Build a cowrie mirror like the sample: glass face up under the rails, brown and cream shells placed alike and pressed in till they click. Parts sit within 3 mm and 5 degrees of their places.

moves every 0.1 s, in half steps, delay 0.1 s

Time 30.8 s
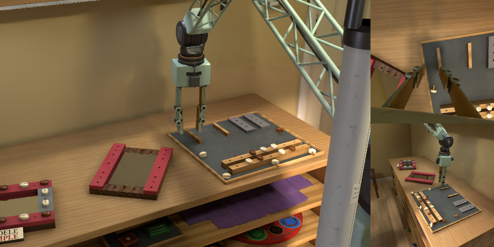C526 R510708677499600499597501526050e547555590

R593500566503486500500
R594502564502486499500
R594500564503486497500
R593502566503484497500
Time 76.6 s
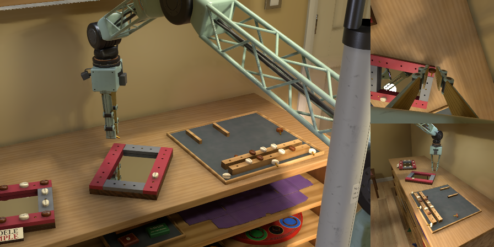C526 R434706657502600500513500599025e500577573

R486522502
R498512501
R501506502
R503504500
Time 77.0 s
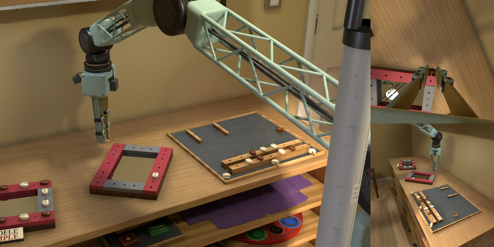C526 R431710657500600500516500599025e500580574

R500504500
hold
hold
hold
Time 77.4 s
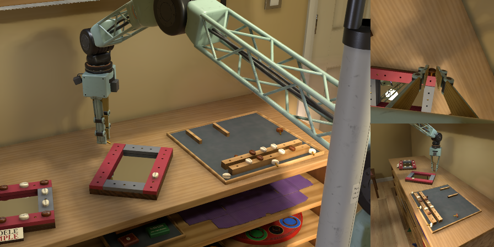C526 R431710657500600500516500599025e500580574

R503522500
R504542499
R504546499
R504526499
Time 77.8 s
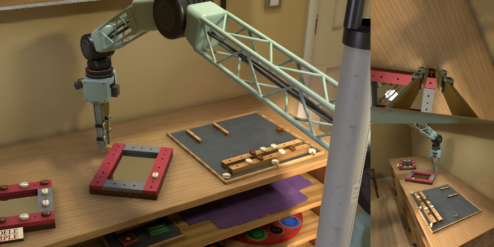C526 R431717657500600499516501599025e499583575

R507498499
R512480498
R516468497
R517476496
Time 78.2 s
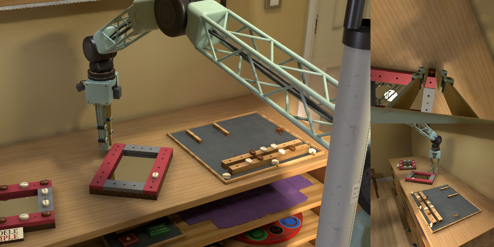C526 R433714657499600500516500599025e501578574

R519488497
R517488499
R508476501
R500464500
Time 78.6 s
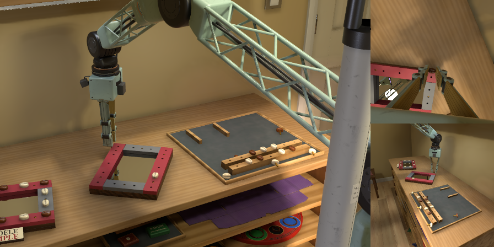C526 R436710657499600500516500599025e503574574

R506462498
R517470496
R526482496
R526494496
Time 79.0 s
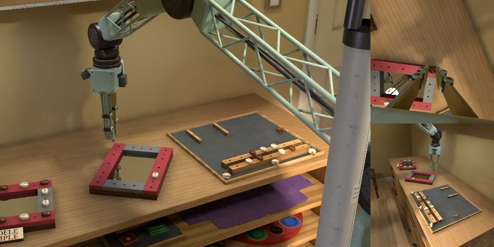C526 R439704656500600500516500599025e505568572

R516506497
R506506498
R500508500
hold
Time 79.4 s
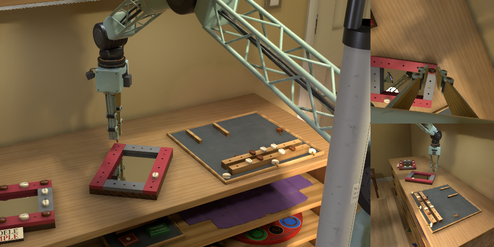C526 R441705656500600500516500599025e506567573

hold
R500500500
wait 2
R503502500488502502500
R506506500480504504500
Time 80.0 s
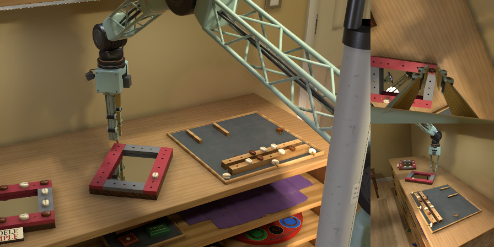C526 R441705656500600499516501599025e506569574

R505512503483504504500
R504514502
R503514500498500501500
R502518499
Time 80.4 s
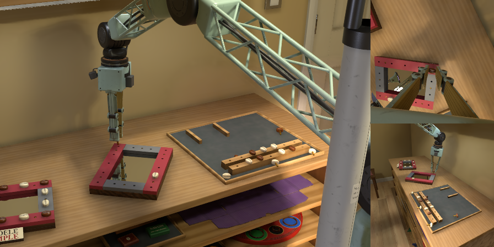C526 R442707656498599490518510598025e508575578

R503516500
R504514499
R506516500
R504518499
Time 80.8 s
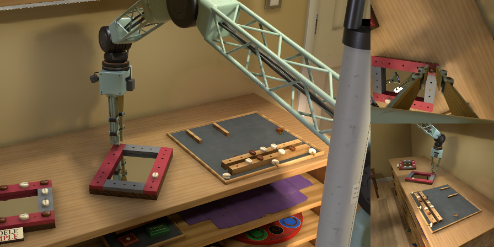C526 R443711656498599490518511598025e508577578

R503514500
hold
R500502500
hold
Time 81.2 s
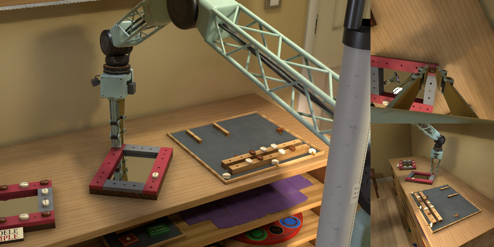C526 R443713656498599490518510598024e508577579

hold
R500502500500500500510
R500502500500500500508
hold
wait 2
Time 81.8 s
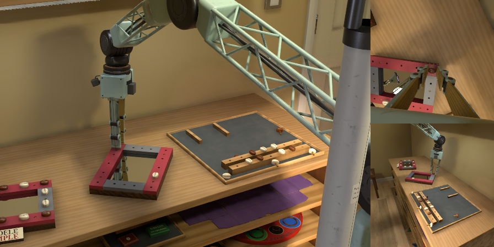C526 R443713656498599490518510598032e508578579

hold
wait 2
R502486499512500498500
R502472496520500496467
R500470494519500497500
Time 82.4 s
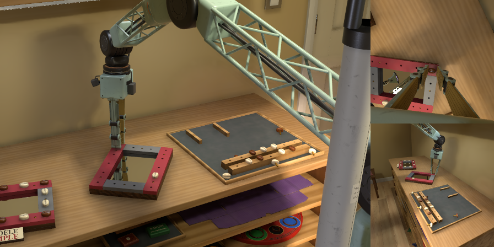C526 R444712656499600494518506598033e507571575

hold
hold
hold
hold
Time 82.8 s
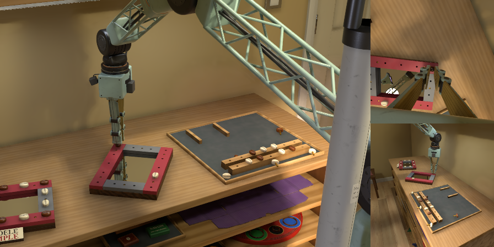C526 R444709655499600500518500598000e507567573

R500504500
R500514500
R500528500
R500536500
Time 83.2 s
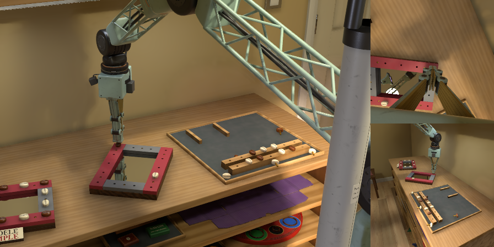C526 R444711655499600500518500598000e506568574

R502540499
R502542499
R502542499499500498500
hold
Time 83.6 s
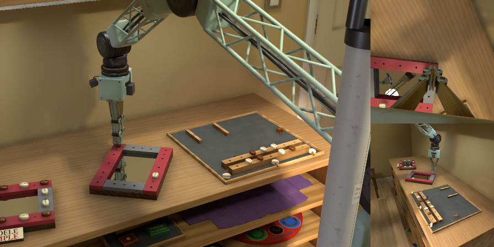C526 R444712655499600501518500598000e506569574

hold
R502518499
R506496500
R528484505499508498500
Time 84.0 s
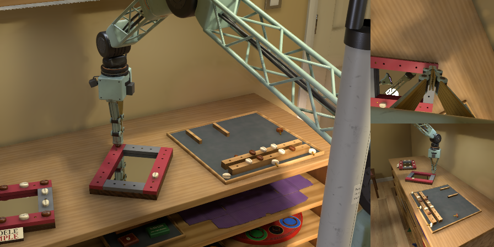C526 R444711655499600500518500598000e507568574

R559476513500516500507
R586482521500522500500
R604492524500528500509
R610500525498530501500
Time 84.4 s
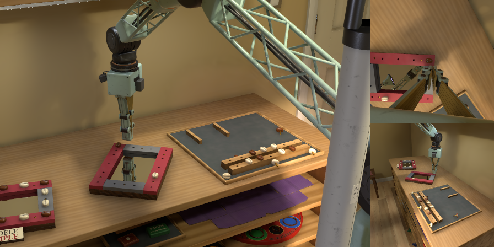C526 R457708659500600501530500596007e516560576

R612498523499530498500
R611500526499528498500
R609500526499528498505
R610500525499528498500
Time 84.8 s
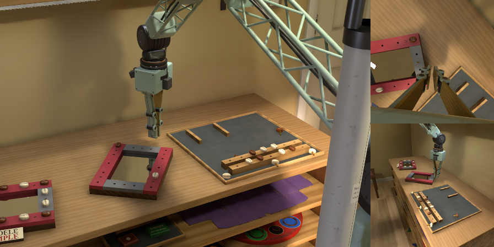C526 R480708664499600500550500587011e530554581

R609500526500530497500
R610500525500530497500
R613500525499530498505
R610500525499528498500
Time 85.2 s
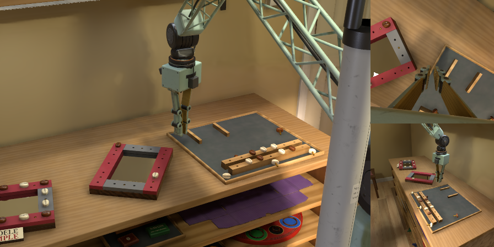C526 R503708670499600501567501574016e543550586

R609500526499528496503
R609500526500530497500
R611500526500530497503
R613500525500528497500
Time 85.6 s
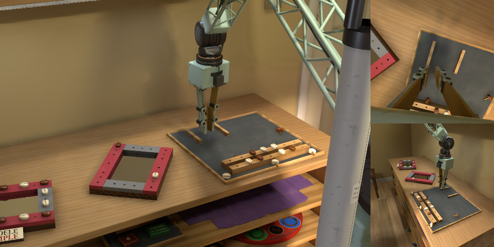C526 R526708676499600500582501558024e557548590

R609500526500528497503
R609500526499530498500
R609500526499530498500
R610500525500528497500
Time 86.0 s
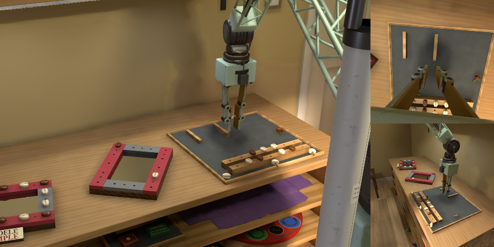C526 R550708681499600500592501539027e571548593

R610500525500528497505
R611500526500530497500
R609502526502530499500
R604502524502528499503
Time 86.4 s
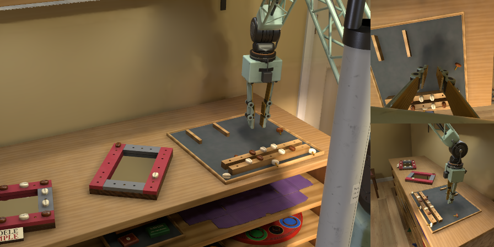C526 R573708687499600499598501518032e586550596

R596506521500524497500
R568516516500518497500
R536524509
R511520504
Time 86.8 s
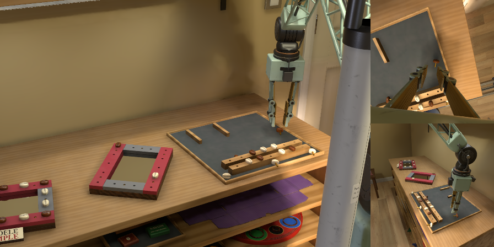C526 R590710691499600499600502502035e595554599

R500514500
R497506500
R499506498502502499500
hold
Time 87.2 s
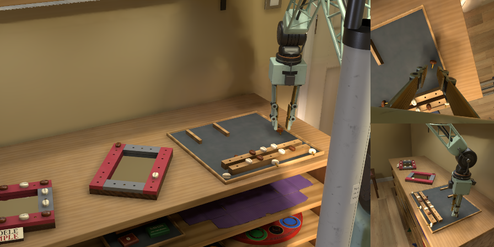C526 R591713692499600500600501502035e594555599

hold
hold
R498500501500500500478
hold
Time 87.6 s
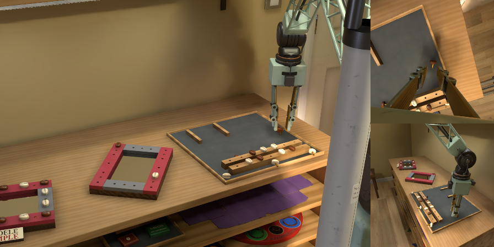C526 R591713691500600500600500501035e594555599

hold
hold
hold
hold
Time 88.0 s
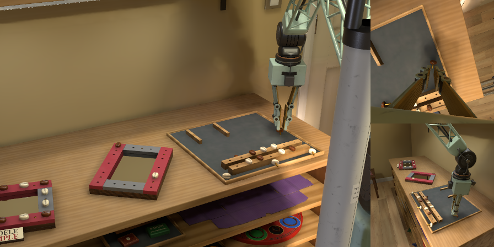C526 R591713691500600500600500501013e594555599

R500506500
R502518499
R502524499500502500500
R500524500
R500518500
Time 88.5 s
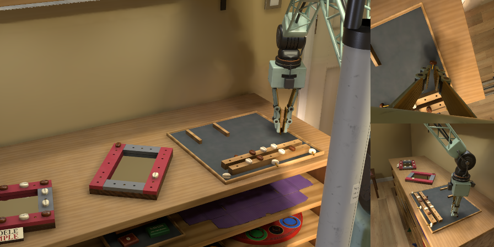C526 R591717691500600500600500501013e594557601

R500518500
R500514500
hold
hold
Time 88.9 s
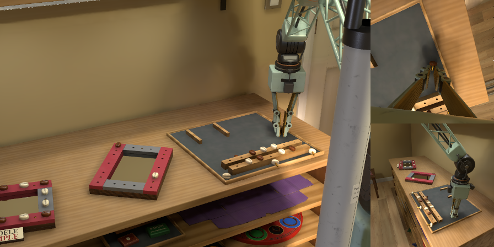C526 R591720691500600500600500500013e594559601

R500500500500500500487
hold
hold
hold
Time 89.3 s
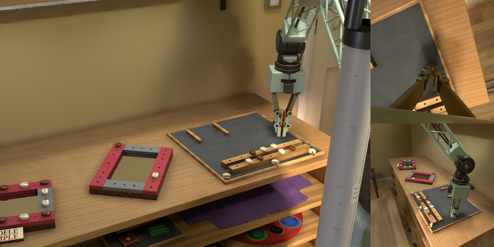C526 R591720691500600500600500500005e594559601

hold
hold
hold
hold
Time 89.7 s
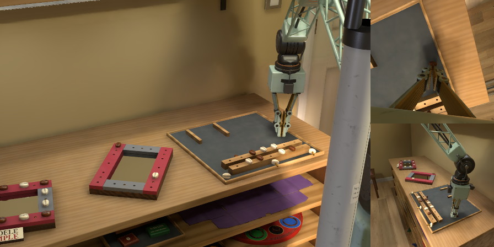C526 R591720691500600500600500500004e594559601

R500480500
R499458498
R489440493500496500500
R474442485499492498500
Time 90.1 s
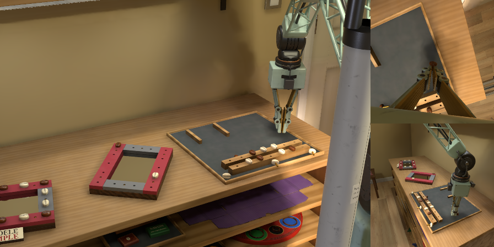C526 R590713691499600501600501501004e594554599

R443460467497486500500
R417480452497480500500
R402496444499476498500
R401498442499474498500
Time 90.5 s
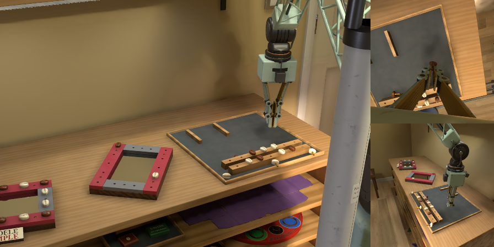C526 R575707682500600501599500515004e584544593

R401500442498474501500
R401500442497476503500
R400500441497476503500
R401500442497474503500
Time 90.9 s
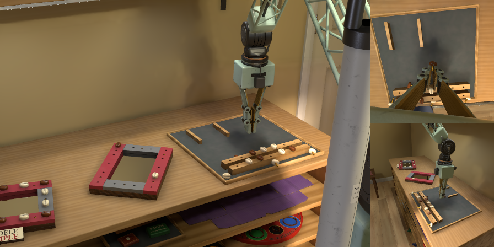C526 R554707669501600501595499533004e571538587

R401500442498474501500
R405506444497476503500
R421522454498480501500
R443544467497486503500
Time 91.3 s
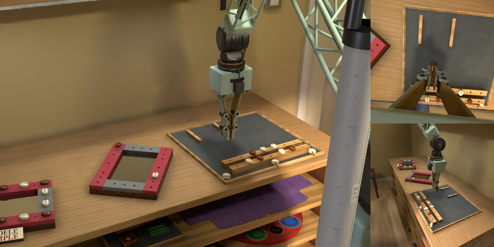C526 R535709657501600501587499549004e558536582

R470554483497492503500
R490548495
R501532502
R501520502
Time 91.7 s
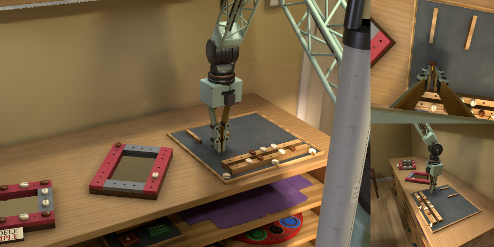C526 R531719655500600500586500552004e555542585

R500510500
hold
hold
hold
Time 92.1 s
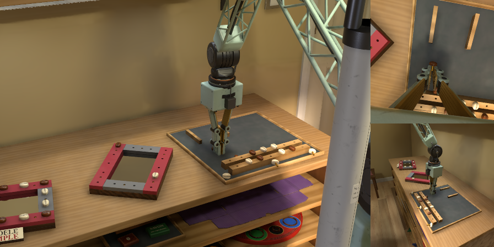C526 R531720655500600500586500552004e555543586

R500500500500500500510
R500500500500500500507
hold
hold
hold
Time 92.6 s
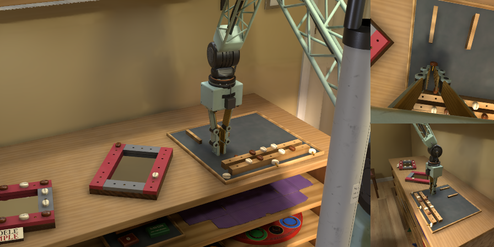C526 R531720655500600500586500552013e555543586

hold
R500490500
R500474500
R496462508500500500514
R490466519
